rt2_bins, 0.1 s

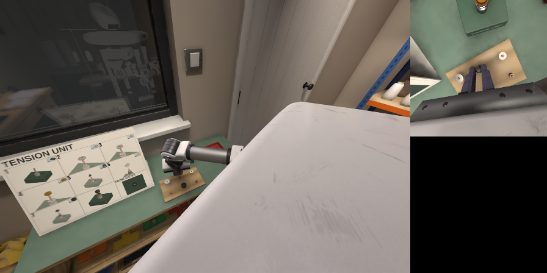R 589 -298 59, 23 -19 -95, -62 -79 0, 14. Base. Camera 225 -66 609, 50 -60 -62, -76 -64 0

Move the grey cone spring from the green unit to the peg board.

0 128 128 123 128 128 128 230 128 128 128
